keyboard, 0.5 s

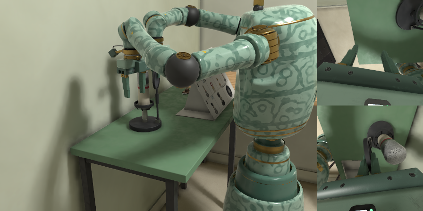R -20 295 1235, 0 100 1, -97 0 24, 7. L -93 306 1034, -1 100 0, 68 1 73, 62. Base. Camera 528, -1 33 94, 100 3 0

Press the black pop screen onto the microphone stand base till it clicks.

R> d1 r1 z17
